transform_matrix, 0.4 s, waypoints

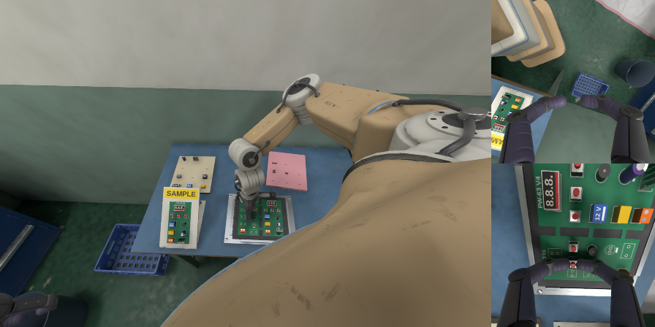R 267 -228 15, -1 -1 -100, -74 67 0, 6, tips 0 -12 129, 0 11 130. L 320 289 200, 0 0 -100, 31 95 0, 19, tips 0 18 130, 0 -17 130. Base. Head -40 53. Camera 74 -47 660, 46 -39 -80, -64 -77 0
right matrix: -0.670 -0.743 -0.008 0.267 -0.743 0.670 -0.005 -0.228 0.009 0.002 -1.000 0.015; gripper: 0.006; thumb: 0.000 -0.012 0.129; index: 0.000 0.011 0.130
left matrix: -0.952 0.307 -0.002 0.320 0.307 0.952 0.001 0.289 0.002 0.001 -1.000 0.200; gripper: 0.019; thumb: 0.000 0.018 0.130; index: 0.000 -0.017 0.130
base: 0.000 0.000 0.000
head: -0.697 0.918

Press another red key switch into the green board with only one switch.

right matrix: -0.670 -0.743 -0.007 0.267 -0.743 0.670 -0.005 -0.228 0.009 0.002 -1.000 0.009; gripper: 0.000; thumb: 0.000 0.004 0.119; index: 0.000 -0.013 0.112
left matrix: -0.952 0.307 -0.002 0.320 0.307 0.952 0.002 0.289 0.002 0.001 -1.000 0.200
head: -0.695 0.918
